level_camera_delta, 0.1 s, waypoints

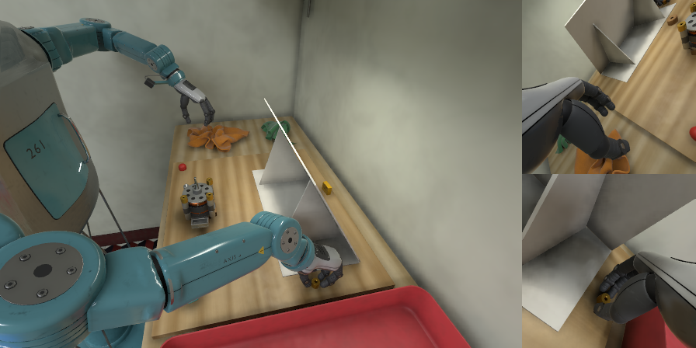R 123 516 304, 0 100 0, 98 0 20, 18, tips 15 30 124, 24 64 125, 6 63 126. L -221 380 827, 0 100 0, -98 0 20, 53, tips 15 -13 124, 24 -80 125, 6 -81 125. Base. Camera 547, 0 60 80, 100 -1 0

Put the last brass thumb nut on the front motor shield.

R500499500500499500491t500505500i500495500m500494500 L500500500500501500499t500500500i500500500m500501500 B500500500
